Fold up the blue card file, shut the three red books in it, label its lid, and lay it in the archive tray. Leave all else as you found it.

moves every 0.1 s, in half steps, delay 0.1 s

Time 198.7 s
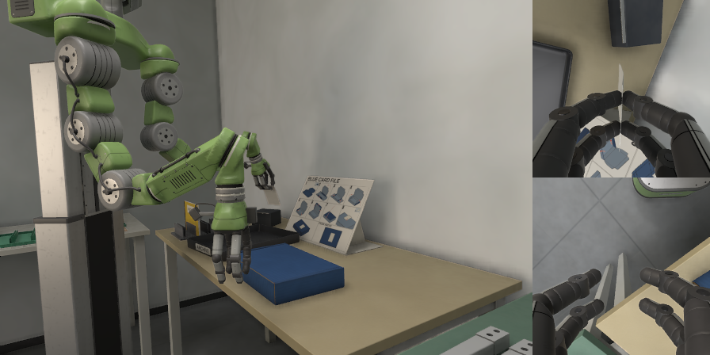C504 R482561431500600499517501599039t518473646i518527646m482527646r482473646e415518463 L502541662531586540554449567000t518507646i518495646m482494647r482506647e427510587

L530492395497510500500
L530492398500508500500
L530492395500510500500
L530490395499510499500
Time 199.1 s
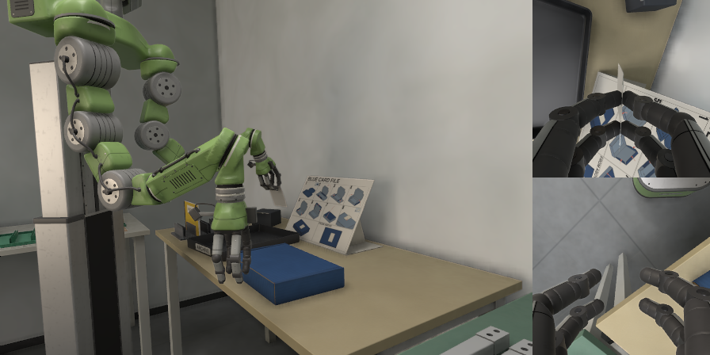C504 R482561431500600499517501599039t518473646i518527646m482527646r482473646e415518463 L509539640534586538558449564000t518507646i518495646m482494647r482506647e424511580

L530490398499510499500
L526494399497510500500
L521498401499510501500
L513504406500508500500
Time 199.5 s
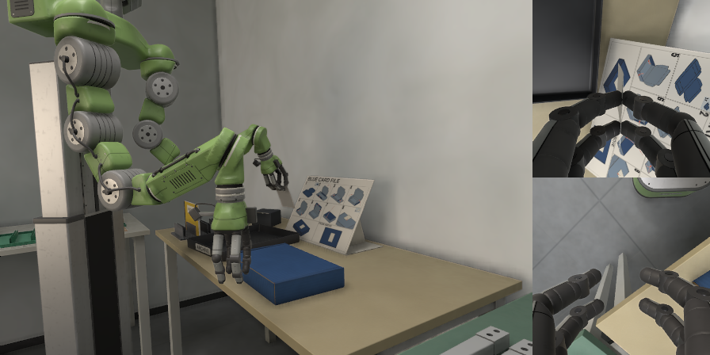C504 R482561431500600499517501599039t518473646i518527646m482527646r482473646e415518463 L515537617537586535563450559000t518507646i518495646m482494647r482506647e423511575

L503508411499508499500
L497514414497508500500
L496514415497508500500
L498514417499508499500
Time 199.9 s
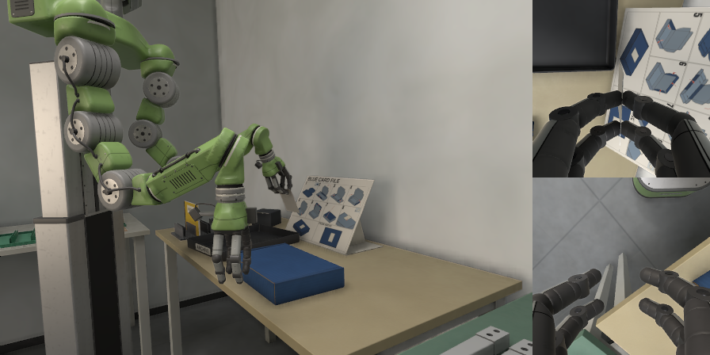C504 R482561431500600500517500599039t518473646i518527646m482527646r482473646e415518463 L517540595539586532566450555000t518507646i518495646m482494647r482506647e420512572

L498516417500508500500
L496516415500508500500
L496514415500506500500
L498514417497506500500
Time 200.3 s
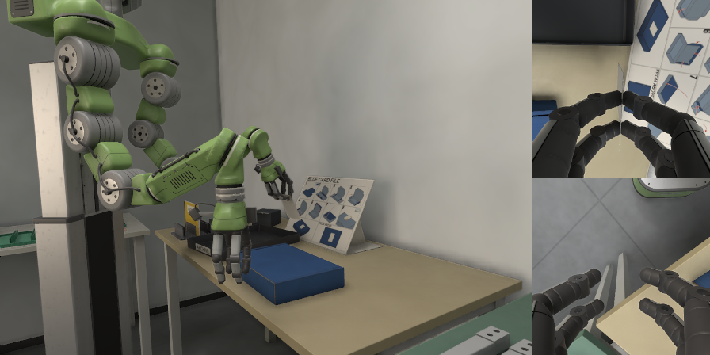C504 R482561431500600500517500599039t518473646i518527646m482527646r482473646e415518463 L516543579540586531569449552000t518507646i518495646m482494647r482506647e418513570

L498514417497508500500
L495514417500508500500
L496514415500508500500
L498514417497508500500
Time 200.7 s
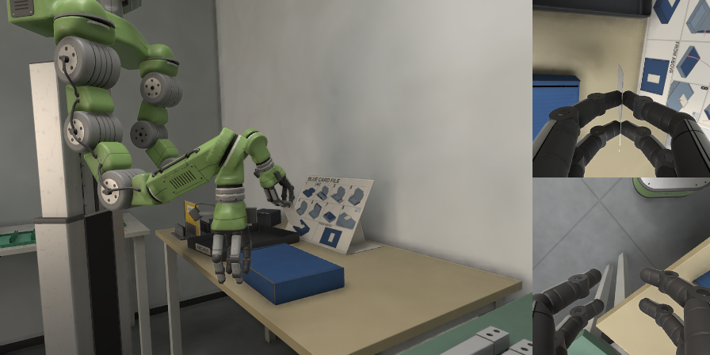C504 R482561431500600500517500599039t518473646i518527646m482527646r482473646e415518463 L516546560542586529571449548000t518507646i518495646m482494647r482506647e420514567

L496514415497508500500t500492496i500509496m500515493r500486493
L495514417499508501500
L496514424500508500500
L498508453
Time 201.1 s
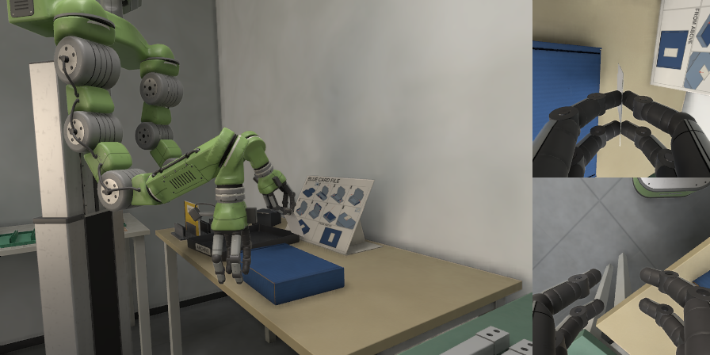C504 R482561431500600500517500599039t518473646i518527646m482527646r482473646e415518463 L515550541543586526574450544000t518506646i518494646m482494647r482506647e424513562

L497502486
L497498500497500500500
hold
L499500499
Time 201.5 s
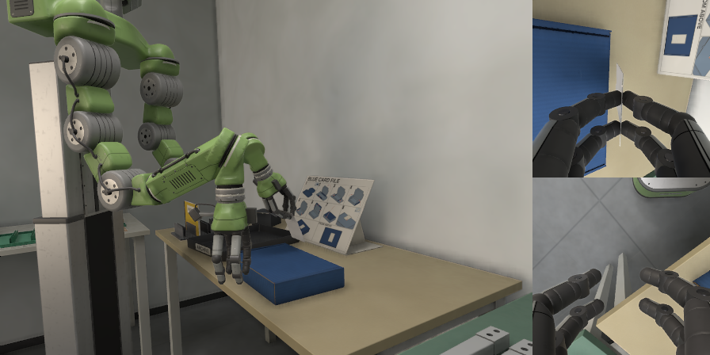C504 R482561431500600500517500599039t518473646i518527646m482527646r482473646e414518463 L515550537544586525575450544000t518506646i518494646m482494647r482506647e424513562

L498506467500504500500
L496510432500506500500
L498512417500508500500
L498514419500508500500
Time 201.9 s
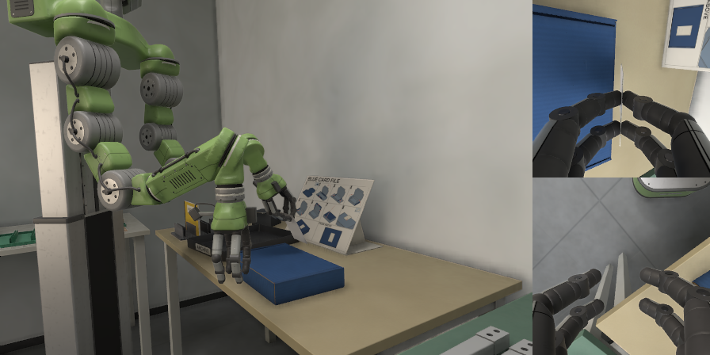C504 R482561431500600499517500599039t518473646i518527646m482527646r482473646e415518463 L515552527544586524576450541000t518506646i518494646m482494647r482506647e428513557

L498508451
hold
L497498503
hold
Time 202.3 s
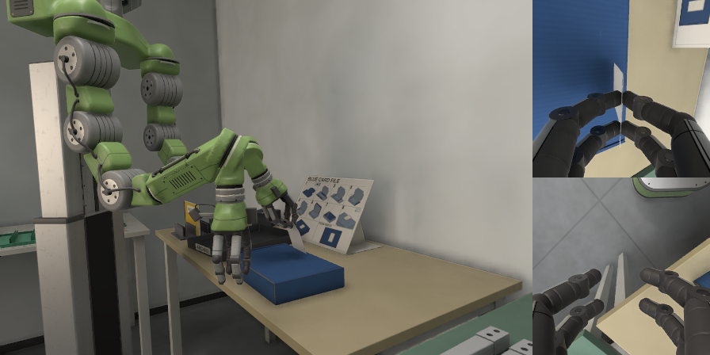C504 R482561430500600500517500599039t518473646i518527646m482527646r482473646e414518463 L515554518545586523577449539000t518506646i518494646m482494647r482506647e429512554

hold
hold
hold
L500498503
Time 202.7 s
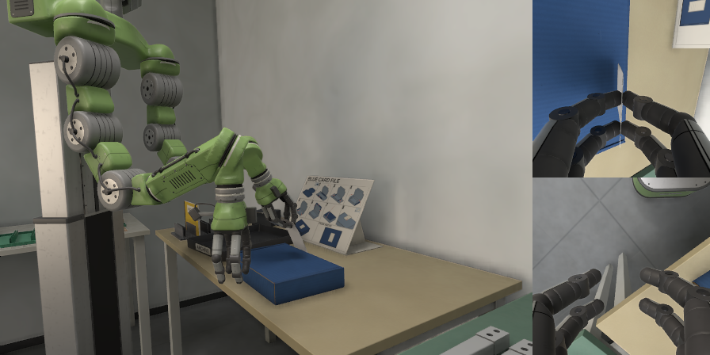C504 R482561431500600500517500599039t518473646i518527646m482527646r482473646e414518463 L515554519545586523577450539000t518506646i518494646m482494647r482506647e429512554

hold
hold
hold
L489516497
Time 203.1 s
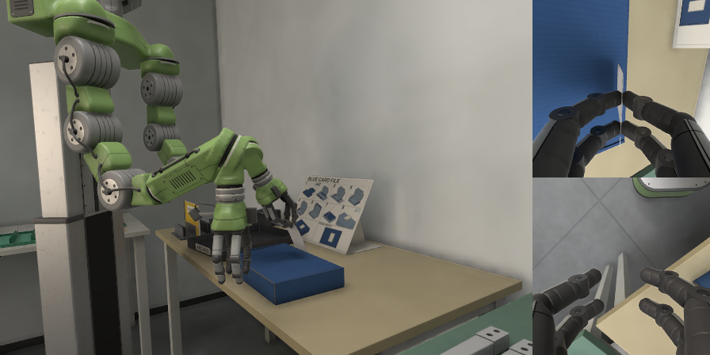C504 R482561431500600500517500599039t518473646i518527646m482527646r482473646e414518463 L515554519545586523577450539000t518506646i518494646m482494647r482506647e429512554

L479532490499498501500
L470534488
L467530485
L466532486
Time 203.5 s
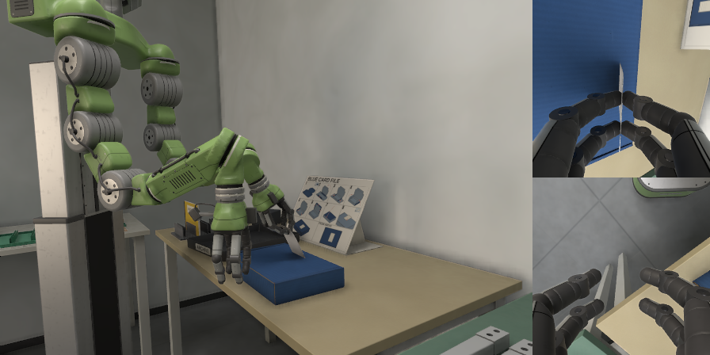C504 R482561431500600500517500599039t518473646i518527646m482527646r482473646e414518463 L511560517544587523577450540000t518506646i518494646m482494647r482506647e426514555

L469534486
L470538488499500499500
L474542489
L479542490
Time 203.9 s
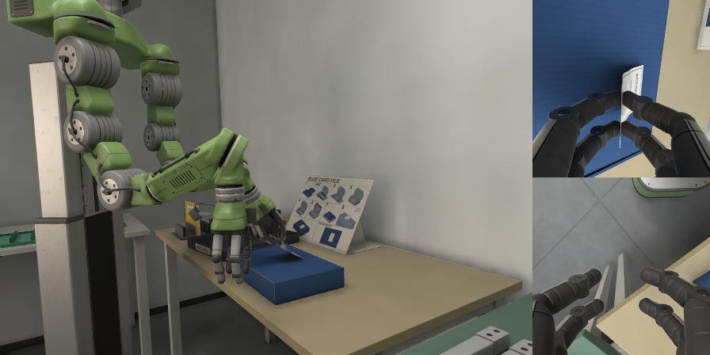C504 R482561431500600500517500599039t518473646i518527646m482527646r482473646e414518463 L504568513545587523577450540000t518506646i518494646m482494647r482506647e423516556

L484538493
L490522499
L494506500
hold
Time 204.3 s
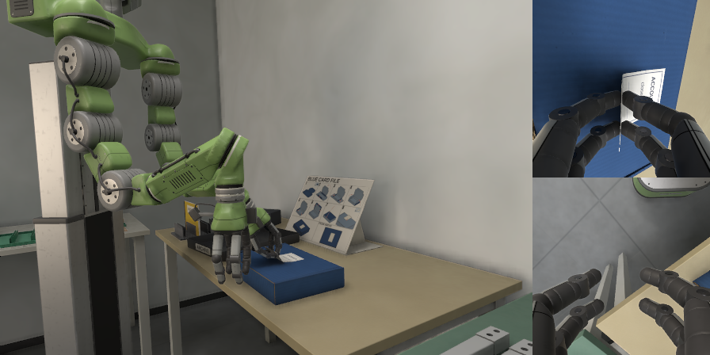C504 R482561430500600500517500599039t518473646i518527646m482527646r482473646e415518463 L502575512545586523577450540000t518506646i518494646m482494647r482506647e423517556

hold
L499498501
hold
L500498503496500507500t500496498i500505498m500508496r500493497
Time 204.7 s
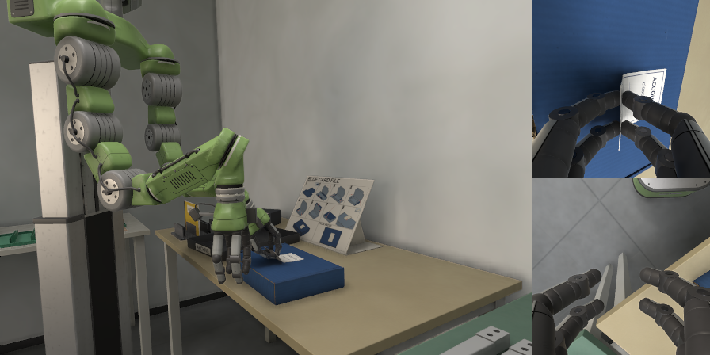C504 R482561431500600500517500599039t518473646i518527646m482527646r482473646e414518463 L502575512545587523577450540000t518506646i518494646m482494647r482506647e423517556

L504498504489500523500t500501500i500501500m500501500r500499500
L509498506483500531500i500499500m500499500r500501500
L509500506481500534500t500502500i500498500m500498500r500502500
L509502506481500534500t500502500i500498500m500498500
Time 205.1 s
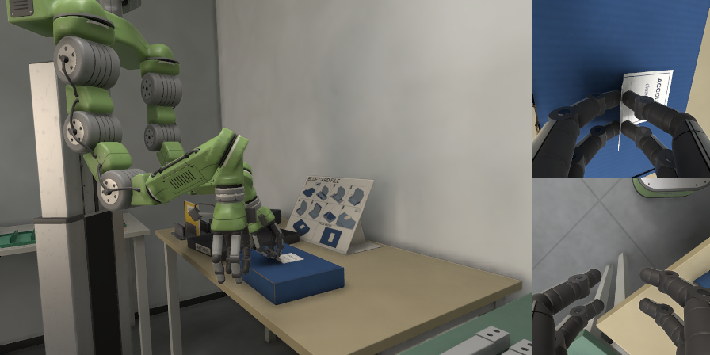C504 R482561431500600500517500599039t518473646i518527646m482527646r482473646e415518463 L502575512529594515584467544000t518508646i518493646m482493647r482507647e428515555

L509504506482500536500t500503500i500497500m500497500r500503500
L509506506482500536500t500509500i500491500m500488500r500510499
L509508508483500534500t500514500i500486500m500480500r500515499
L509510508483500534500t500518500i500482500m500473499r500518499
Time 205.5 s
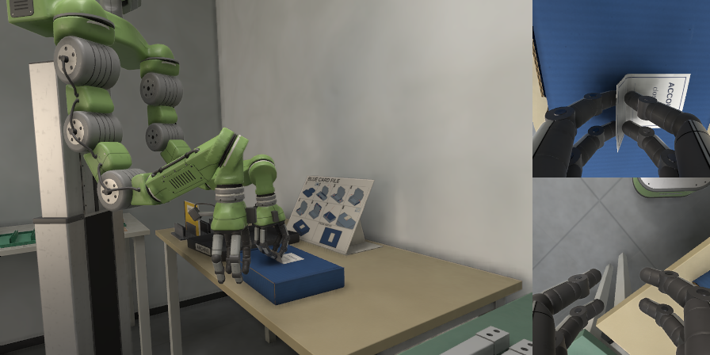C504 R482561431500600500517500599039t518473646i518527646m482527646r482473646e414518463 L504576513503600501588496546011t518514646i518488646m482488646r482512647e438512554

L509510506481500534500t500519500i500481500m500470497r500519500
L503508503486500526500t500519500i500480500m500467496r500519500
L496510501t500516501i500485500m500471496r500517500
L487514499500500500500t500518502m500472497r500519501
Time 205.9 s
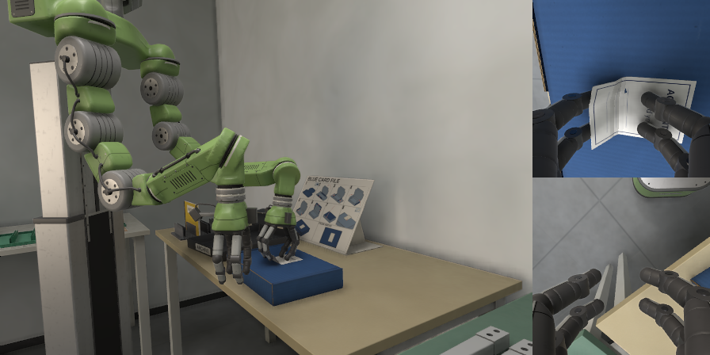C504 R482561431500600500517500599039t518473646i518527646m482527646r482473646e414518464 L506578513483598491587519546046t518527644i518466646m482466645r482526645e447509553

L483512497500502497500t500521503m500473497r500521502
L489514500500502497500t500520502m500502502r500519501
L493516502501500499500t500518502m500514504r500516501
L494516503501500499500t500516501m500517504r500514501
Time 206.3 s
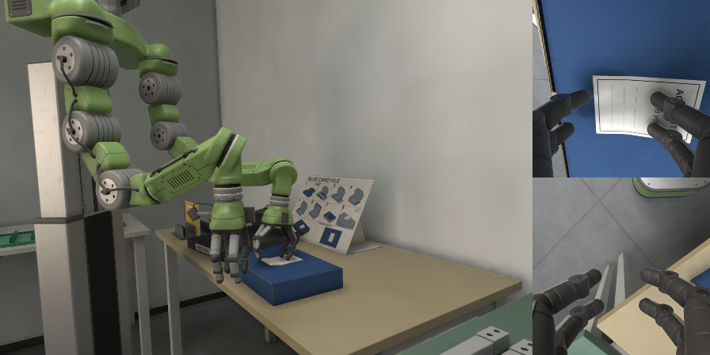C504 R481561430500600500517500599039t518473646i518527646m482527646r482473646e415518463 L503577512486599492588516546063t519539645i518460646m482445644r482540645e444510553

L494518503501500499500t499515501r500512501
L493518504t499508501m500502501r500505501
L492516503500502500500t500501501i500502500m500502500r500499501
L492516503t500494500i500508500m500507500r500491500
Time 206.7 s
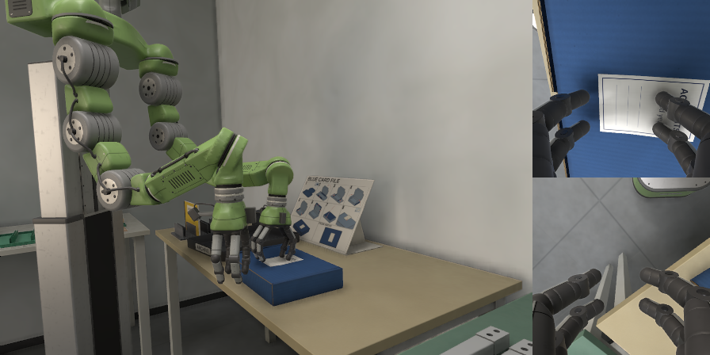C504 R481561430500600500517500599039t518473646i518527646m482527646r482473646e415518463 L502577511489599493588513547068t519543646i518459646m482457647r482544646e442511553

L490516502500502503500t500489499i500515498m500515498r500483499
L486516500500500503500t500485498i500518497m500519497r500478497
L482514499500500503500t500490500i500508499m500511499r500488499
Lt500505501i500487501m500489501r500511501
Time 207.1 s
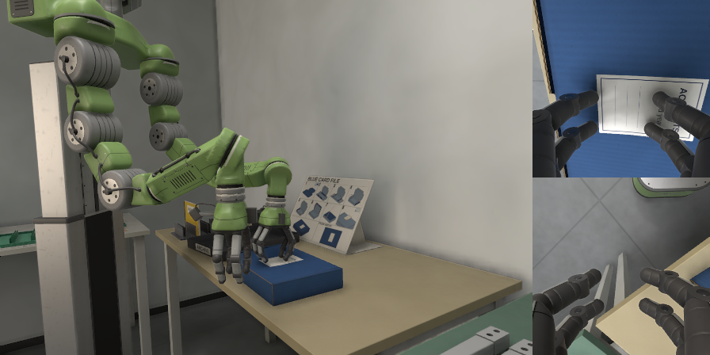C504 R482561431500600500517500599039t518473646i518527646m482527646r482473646e415518463 L502578511491599495588510546044t519534645i518474644m482473645r482527645e441511553

Lt500510502i500483502m500485502
Lt500511502
L494512503499500501500t499510501r500509501
L497512506t499510501r500508501
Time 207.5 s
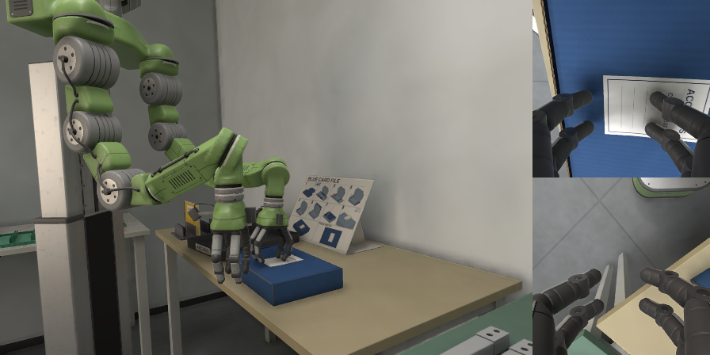C504 R481561430500600500517500599039t518473646i518527646m482527646r482473646e414518463 L501578511491599495588511546062t519537646i518460646m482460646r482537646e440511553

Lt499510501r500507501
L499502507t500510501r500508501
Re500502500 L497482506e500488503
L514476511503500494500t500507501r500506501
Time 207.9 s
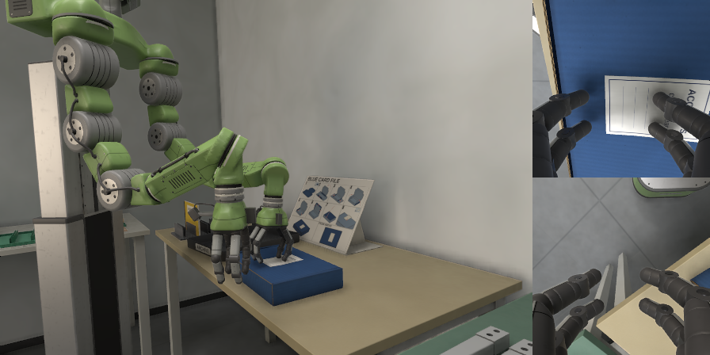C504 R482561430500600500517500599039t518473646i518527646m482527646r482473646e415519463 L500577511490599495588511546070t518545647i518459646m482459646r482542647e440511553

L543486525510498481500t500497500r500499500
L544506526511496477500t500494500r500497500
L523520514t500493499
L504526504r500497499
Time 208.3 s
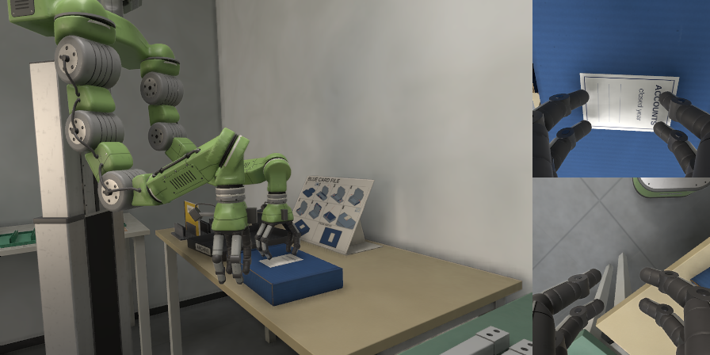C504 R482561431500600500517500599039t518473646i518527646m482527646r482473646e414519463 L508577515501600500588499548069t518544647i518459646m482459646r482543647e440510553

L499524501r500498500
L497518500
hold
Li500500501
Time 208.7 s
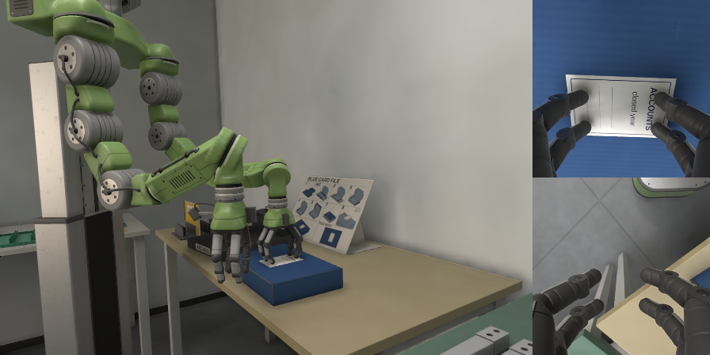C504 R481561431500600500517500599039t518473646i518527646m482527646r482473646e415519463 L509579515502600500588498548066t518541646i518459646m482459646r482542646e441510553

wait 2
Li500501502m500499501
Lr500499501
L494504503t500494500i500506501m500506500r500494500
L494482503t500489500i500511500m500511500r500489500
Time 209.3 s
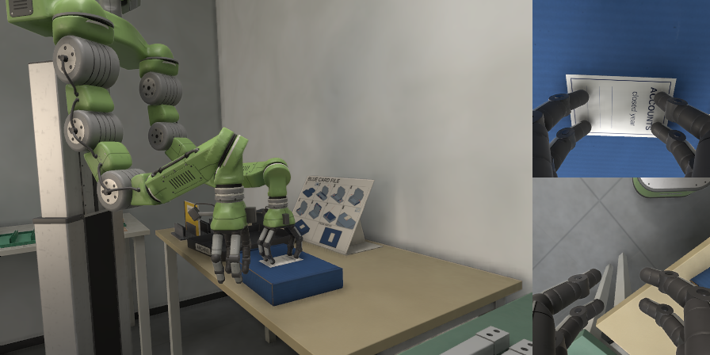C504 R482561431500600500517500599039t518473646i518527646m482527646r482473646e415519463 L508579515501600500588499548061t518538646i518461647m482461647r482540646e441510553

L497458503t500488500i500512500m500512500r500488500
L499440501t500495499i500508499m500508499r500492499
L494452503t500483495i500525493m500525493r500475493
L496476501t500498500i500503500m500503500r500497500
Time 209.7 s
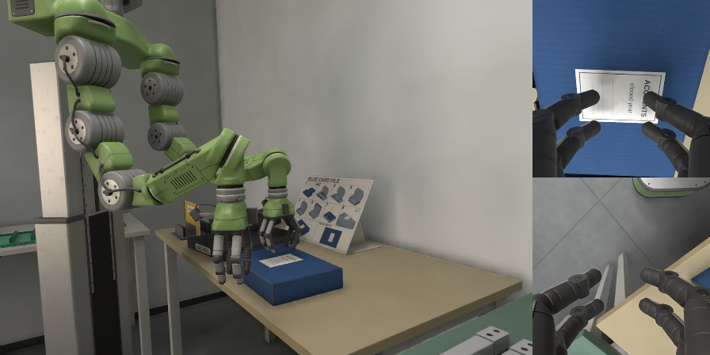C504 R482561430500600500517500599039t518473646i518527646m482527646r482473646e414519463 L508569515502600500588498548038t518527645i518474645m482474645r482527645e440509554

L499494501t500492499i500511498m500511498r500489498
Lt500506503i500491503m500490503r500509503
Li500493502m500493502r500506502
hold
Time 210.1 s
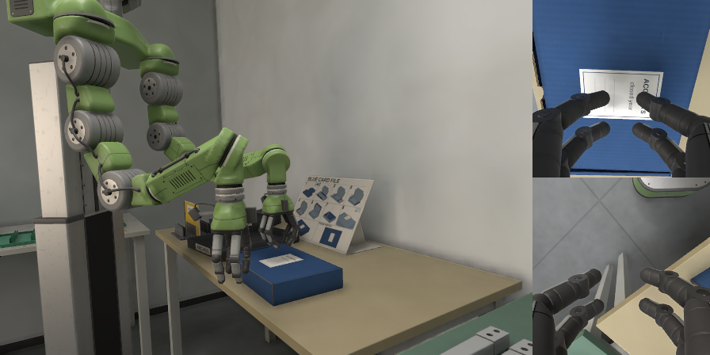C504 R482561431500600500517500599039t518473646i518527646m482527646r482473646e415519463 L509569515502600500588498548033t518525646i518476646m482476646r482524646e440509554

hold
R499498504
R499498504
hold
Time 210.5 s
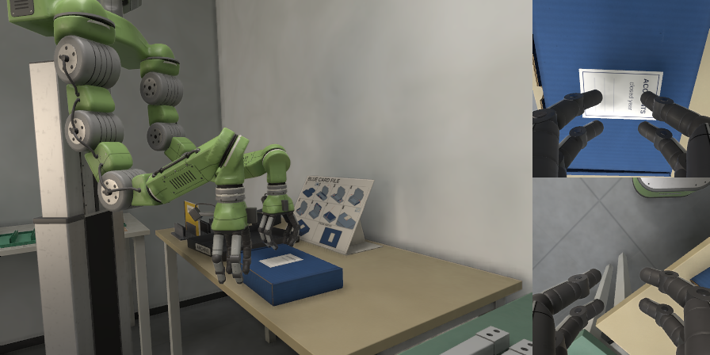C504 R482561431500600500517500599039t518473646i518527646m482527646r482473646e415519464 L508569515502600500588498548039t518527647i518473647m482473647r482527646e440509554

hold
B501500504
B504500517
B508499534
B512499549
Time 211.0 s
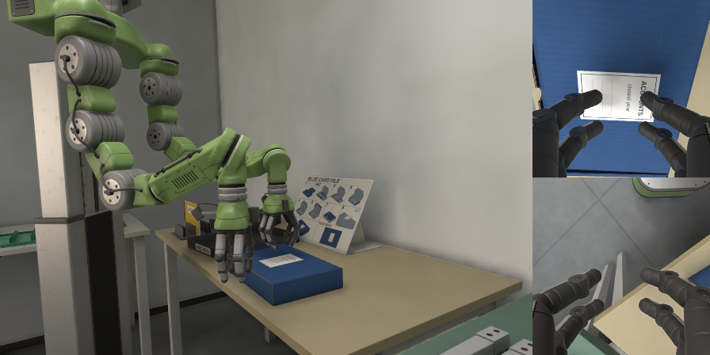C504 R486561434500600500513500599039t518473646i518527646m482527646r482473646e419519465 L509568519502600501586498551039t518527647i518473647m482473647r482527646e440509556

B514499559
B516499564
B516499563
B514499558
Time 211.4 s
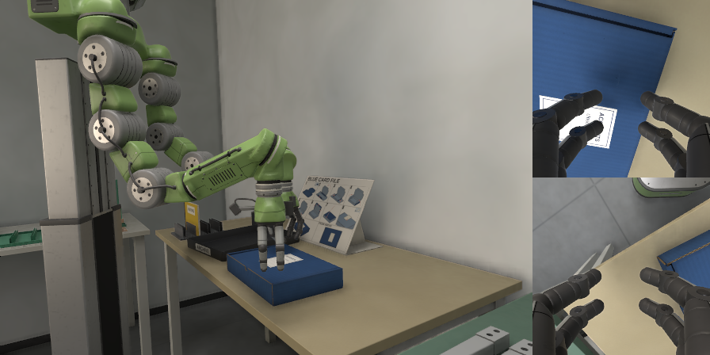C504 R507561453500600500496500600039t518473646i518527646m482527646r482473646e437519472 L516569541502600501576498565039t518527647i518473647m482473647r482527646e440509565

B511500547
B507500531
B503500514
hold
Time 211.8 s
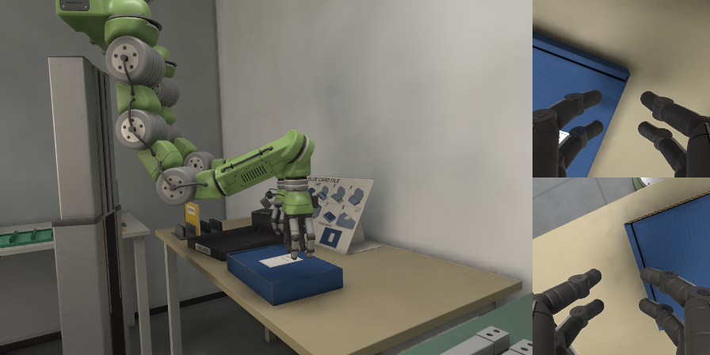C504 R520561469500600499483501599039t518473646i518527646m482527646r482473646e445519477 L517569557502600501567498574039t518527647i518473647m482473647r482527646e439509571

hold
hold
hold
hold
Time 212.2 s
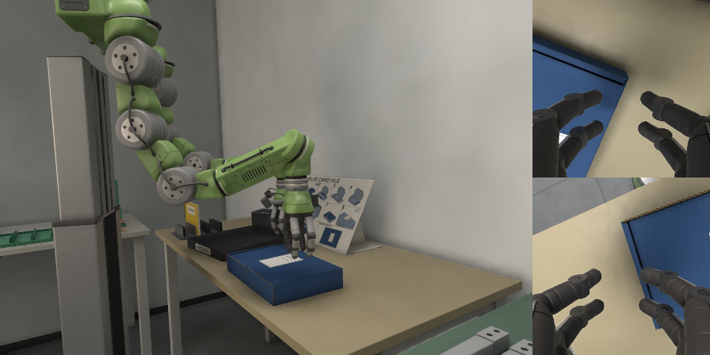C504 R519561468500600500483500599039t518473646i518527646m482527646r482473646e445519477 L516569557502600501567498574039t518527647i518473647m482473647r482527646e439509570

hold
hold
hold
R519502512500510497500 L466498492501494501500
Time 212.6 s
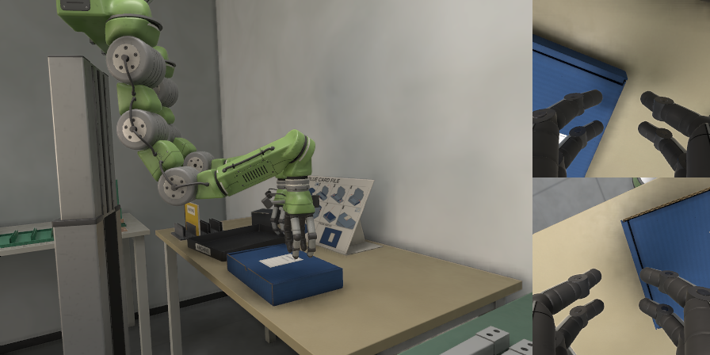C504 R519561469500600500483500599039t518473646i518527646m482527646r482473646e445519477 L517569557502600501567498574039t518527647i518473647m482473647r482527646e439509570

R541508524498518493500 L433498482503486506500
R548510528500520492500 L421500481503484508500
R550510529500522492500 L421500481503484508500
R550508529498522490500 L422500480503484508500
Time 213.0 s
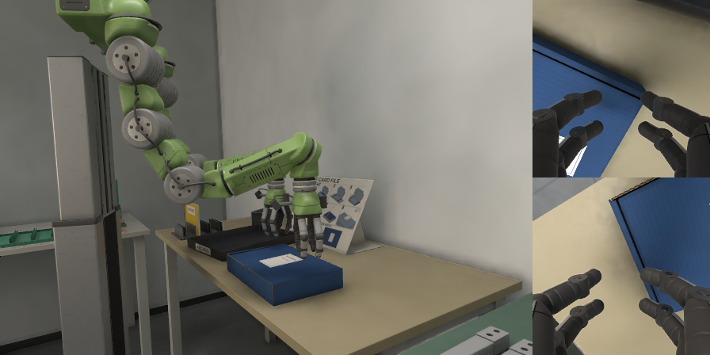C504 R528563473504600499496501600039t518473646i518527646m482527646r482473646e451518478 L503569554498600503560499580039t518527647i518473647m482473647r482527646e428512571

R550508529498522490500 L422500480503484508500
R548510528501522490500 L422500480503484508500
R548508528501522490500 L423500481503484508500
R548508528498522490500 L422500480503484508500
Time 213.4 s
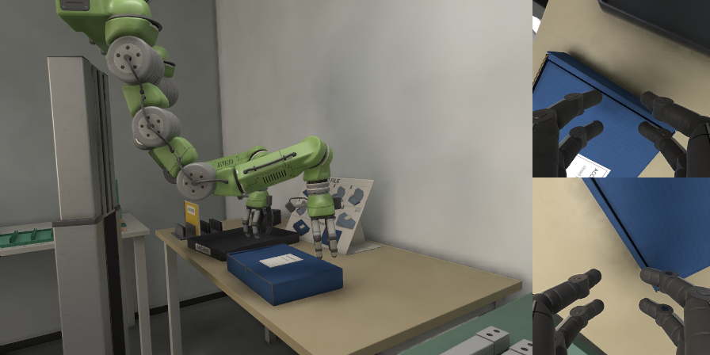C504 R540566479510599497512501599039t518473646i518527646m482527646r482473646e458515480 L487569549492600505550500587039t518527647i518473647m482473647r482527646e418513572

R550510529498520490500 L423500481504486510500
R550510529501520490500 L422500483504486510500
R546514528501520490500 L426504481503484508500
R533528521498516493500 L438522484502486507500
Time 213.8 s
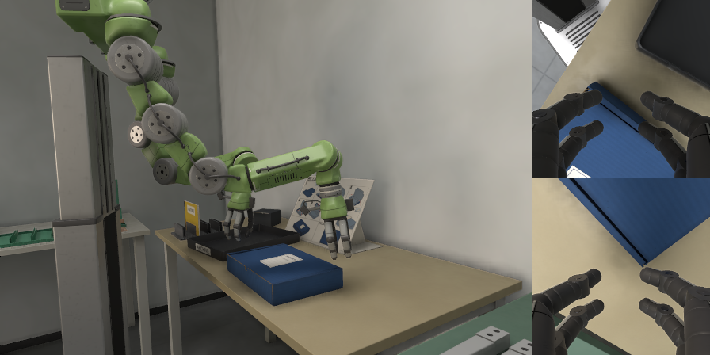C504 R551568485515599495528500596039t518473646i518527646m482527646r482473646e465512483 L470569545486599507540499592039t518527647i518473647m482473647r482527646e408514575

R519538512499510496500 L455538489500492506500
R509526506 L474528495500496503500
R501508501
hold
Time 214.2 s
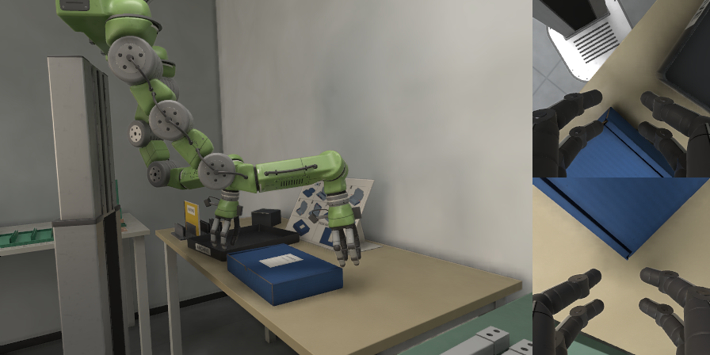C504 R556574487517598493534501594039t518473646i518527646m482527646r482473646e468511484 L462574543483598507534500594039t518527647i518473647m482473647r482527646e405516576

R496500499501500499500
hold
hold
hold
